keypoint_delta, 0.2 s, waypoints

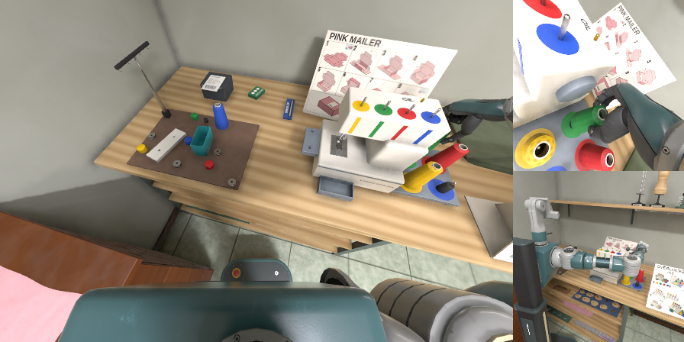R 546 388 365, 0 100 1, -33 -1 94, 36, tips 14 19 124, 24 70 125, 6 70 125, -10 43 56, -22 42 51. Base. Head 0 59. Camera 542, 0 86 52, 100 0 0

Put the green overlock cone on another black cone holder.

R500515500496499514505499487t502515498i499493498m500493498r500500500l500500500 B500500500
